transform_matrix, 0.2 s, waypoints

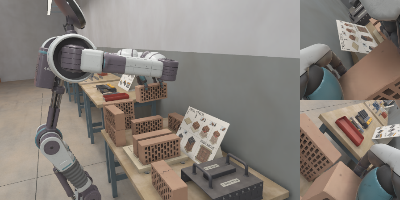R 633 220 387, 20 1 -98, -1 100 1, 44, tips 24 15 153, 22 102 155, 8 55 79. L 773 219 385, 21 1 -98, -2 100 1, 44, tips 21 -14 153, 23 -102 155, 9 -55 80. Base. Camera -209 -1404 752, 47 85 -25, 87 -49 -5
right matrix: -0.979 -0.014 0.205 0.633 -0.012 1.000 0.011 0.220 -0.205 0.008 -0.979 0.387; gripper: 0.044; thumb: 0.024 0.015 0.153; index: 0.022 0.102 0.155; middle: 0.008 0.055 0.079
left matrix: -0.977 -0.017 0.212 0.773 -0.015 1.000 0.013 0.219 -0.212 0.009 -0.977 0.385; gripper: 0.044; thumb: 0.021 -0.014 0.153; index: 0.023 -0.102 0.155; middle: 0.009 -0.055 0.080
base: 0.000 0.000 0.000

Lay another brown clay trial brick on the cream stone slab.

right matrix: -0.979 0.003 0.205 0.599 0.005 1.000 0.007 0.177 -0.205 0.008 -0.979 0.395; gripper: 0.029; thumb: 0.024 0.052 0.146; index: 0.026 0.065 0.147; middle: 0.008 0.055 0.080
left matrix: -0.979 0.009 0.205 0.736 0.010 1.000 0.002 0.173 -0.205 0.004 -0.979 0.390; gripper: 0.029; thumb: 0.024 -0.051 0.146; index: 0.026 -0.065 0.148; middle: 0.009 -0.055 0.079
